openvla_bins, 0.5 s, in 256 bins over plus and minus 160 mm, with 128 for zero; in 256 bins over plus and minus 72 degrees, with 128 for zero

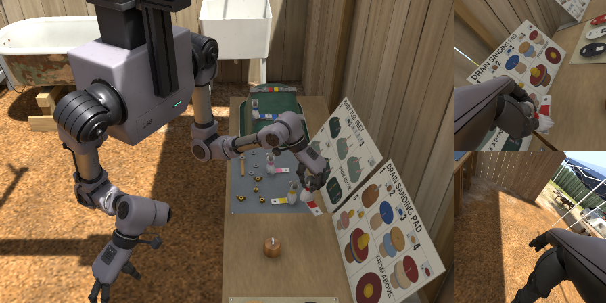R -274 356 1030, 3 80 60, -64 48 -60, 96, tips 15 -12 123, 26 105 124, 5 106 125, -11 40 67, -27 38 60. L 268 115 1327, 2 80 61, -82 -33 46, 11, tips 15 -33 123, 21 -59 125, 5 -60 126, -12 -43 56, -28 -40 51. Base. Camera 1111, -3 -80 -60

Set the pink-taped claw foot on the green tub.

128 128 128 128 128 128 255 128 128 128 128 128 128 128 128 128 128 128 128 128 128 128 128 128 127 128 128 128 0 128 128 128 128 128 128 128 128 128 128 128 128 128 128 128 129 138 131
